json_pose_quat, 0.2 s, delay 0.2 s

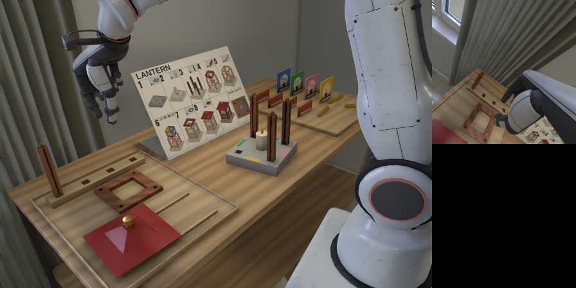R 701 48 259, 0 -1 -100, 99 -14 0, 20, tips 21 38 176, 22 95 178, 9 62 105, -14 57 94, -30 56 85. Base. Camera 38 517 585, 51 -71 -49, -83 -56 -6
{"arm": {"position": [0.701, 0.048, 0.259], "rotation": [0.003, 0.756, 0.654, -0.004], "gripper": 0.020, "thumb": [0.021, 0.038, 0.176], "index": [0.022, 0.095, 0.178], "middle": [0.009, 0.062, 0.105], "ring": [-0.014, 0.057, 0.094], "little": [-0.030, 0.056, 0.085]}, "base": [0.000, 0.000, 0.000]}

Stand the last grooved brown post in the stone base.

{"arm": {"position": [0.781, 0.105, 0.243], "rotation": [0.004, 0.768, 0.641, 0.001], "gripper": 0.019, "index": [0.022, 0.094, 0.178]}}
